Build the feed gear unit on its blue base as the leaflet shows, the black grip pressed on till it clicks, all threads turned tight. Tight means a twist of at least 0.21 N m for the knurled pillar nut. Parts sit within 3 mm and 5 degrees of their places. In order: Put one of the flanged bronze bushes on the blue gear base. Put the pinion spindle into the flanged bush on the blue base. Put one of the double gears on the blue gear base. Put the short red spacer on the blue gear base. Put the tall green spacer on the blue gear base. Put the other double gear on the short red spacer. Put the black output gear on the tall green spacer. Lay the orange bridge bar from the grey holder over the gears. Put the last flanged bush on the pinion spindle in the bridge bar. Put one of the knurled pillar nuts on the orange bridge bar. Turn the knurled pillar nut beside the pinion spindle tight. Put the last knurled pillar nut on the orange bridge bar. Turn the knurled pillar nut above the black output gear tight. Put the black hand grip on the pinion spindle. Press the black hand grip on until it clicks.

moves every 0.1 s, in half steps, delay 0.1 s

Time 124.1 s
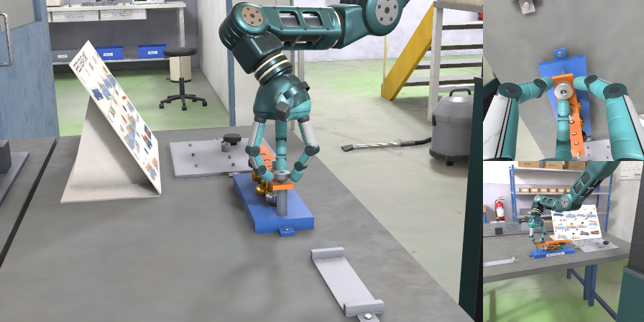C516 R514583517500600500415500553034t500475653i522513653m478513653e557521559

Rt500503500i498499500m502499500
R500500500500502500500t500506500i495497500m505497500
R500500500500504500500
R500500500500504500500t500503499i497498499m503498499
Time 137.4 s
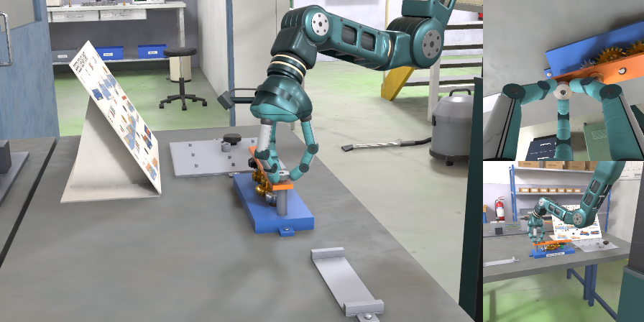C516 R514584517500600500561501579023t500480652i517510651m482510652e579537568

R500498500500456500500t500499500i501501500m499501500
R500500500501430499500t500498500i502501500m498501500
R501502501501410499500
R499500501500400500500t500499500
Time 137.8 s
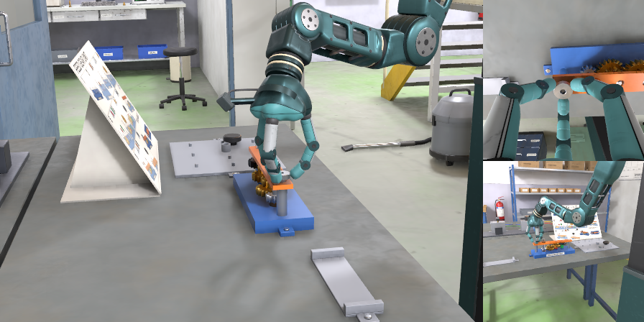C516 R515584517500600500516500599028t500477652i519511652m480512652e574535568

R497500500500396500500
R499500499500396500500t500499500i501501500
R500500500500400500500
R500498500500412500500t500499500
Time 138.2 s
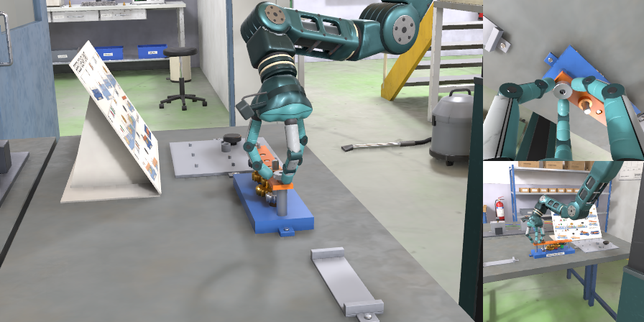C516 R514584517499600500450500586030t500477652i520511652m479512652e562527563

R500498500500428500500t500499500i502501500m499501500
R500500500500458500500t500499500
R500500500
hold
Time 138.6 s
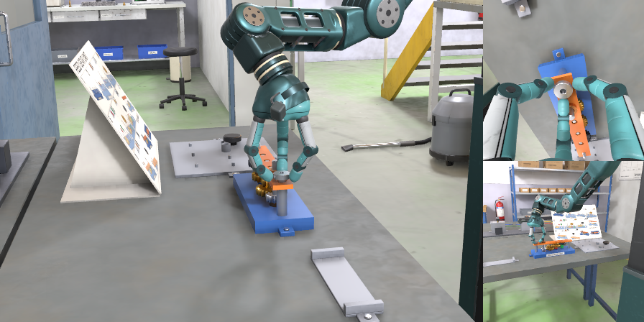C516 R514584517499600500418500557033t500475652i521512652m479512652e558522560

Rt500499500
hold
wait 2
R499502499
hold
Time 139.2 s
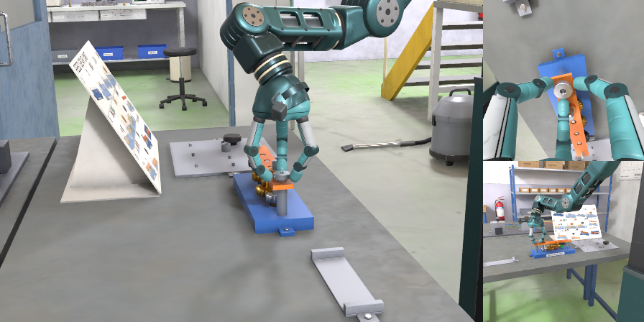C516 R514584517499600500418500557034t500474652i522512652m478513652e557522560

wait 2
Rt500504500i497498500m504498500
R500500500500504500500
R500500500500506500500t500504500m504498500
R501500501500510500500t500504500i497498500m503498500
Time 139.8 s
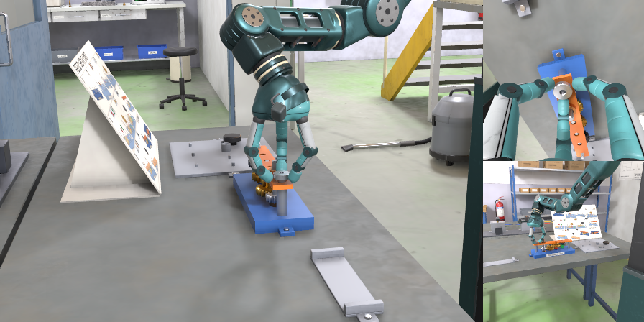C516 R514584517499600500419500559028t500478652i519511652m481511652e558522560

R500500503500528500500t500502499i497498499m504498498
R499500501500552500500t500505497i494496497m508496496
R499500501500574500500t500508496i492495496m510494495
R499500499500590500500i492495496
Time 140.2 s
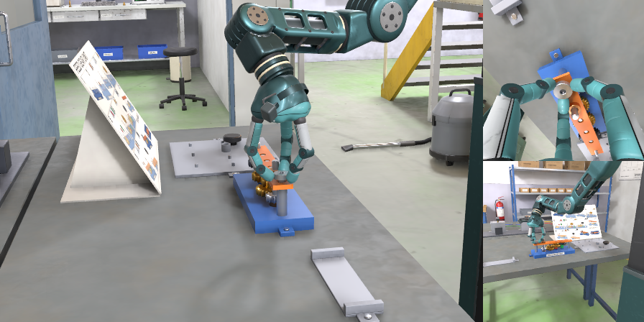C516 R514584517500600500439499579023t500478652i517510651m483510652e563527563

R499500499499596501500
R500500500499596501500t500509496m509494495
R500500500499596501500t500510496i491494495m511493494
R499500499500596500500t500511495i490493494m512492493
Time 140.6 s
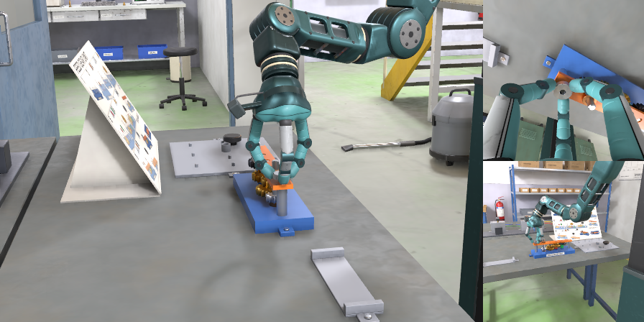C516 R514584517500600500506500600022t500479652i516509651m484509651e574535568

R499498499499584501500t500512495i489493494m513492493
R499498499499568501500i489493494m513491493
R497498500499540501500i489493494m513491493
hold
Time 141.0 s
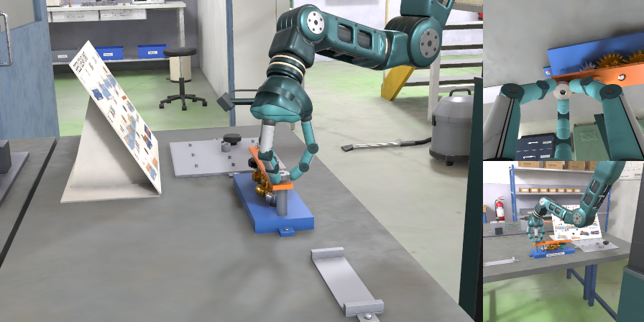C516 R514584517500600500560500580022t500480651i516509651m484509651e579538568

hold
Rt500508497i492495496m510493495
R497498500501492499500t500503499i497498499m504498499
R497498500501476499500t500499500i501500500m499500500
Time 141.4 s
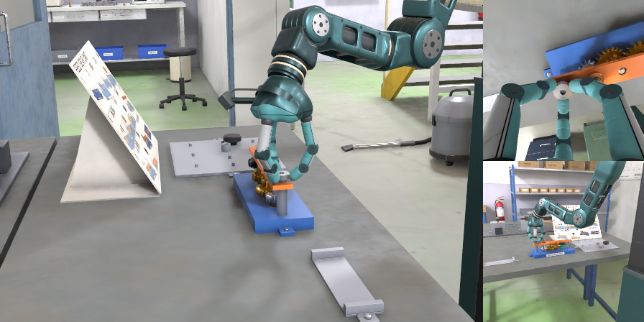C516 R514584517499600500561501579022t500479652i516509651m483510652e579537568

R497500500500456500500t500499500i501501500
R500502500500430500500t500498499i501501499m499501499
R500502500501408499500
R500500500501398499500t500499500i501501500
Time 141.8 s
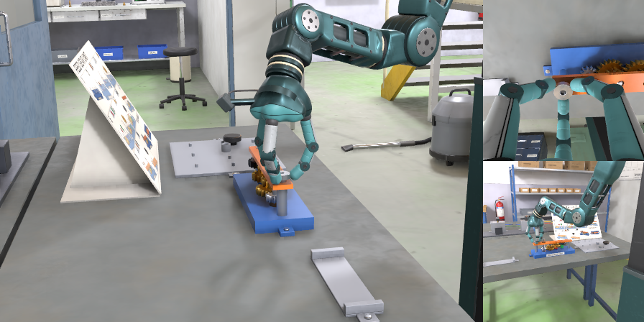C516 R514584517499600500526500597027t500477651i518510651m481511652e574535568

R500500500501394499500
R500500500500396497500
R500498500499400499500
R500498500499412499500
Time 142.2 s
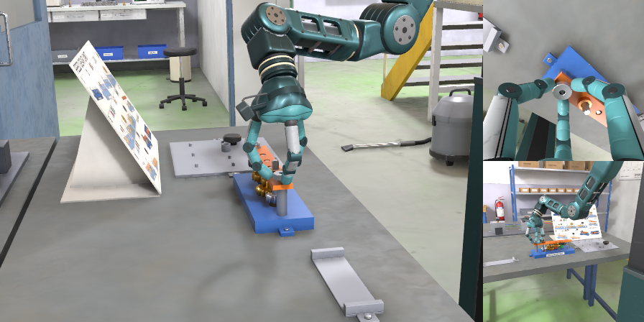C516 R514584517499600500450499586028t500477652i519511651m481511651e562527563

R501500499501430499500
R501498499500460500500
Rm498501500
Rt500499500i501501500
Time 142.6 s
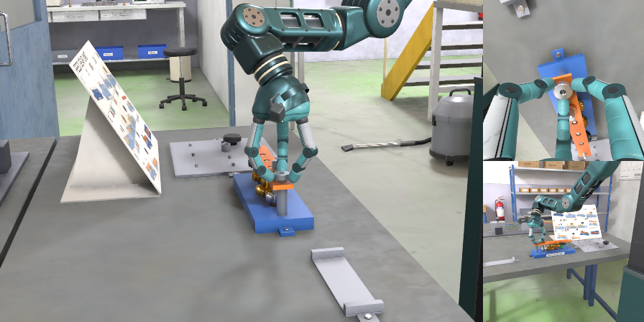C516 R514584517499600500418500558028t500477652i519511651m481511651e558522560

Ri502501501m498501501
Rt500501501i500500502m501500501
Rt500503501i498499501m503499501
R500502500501504499500t500504500i497498500m504498500
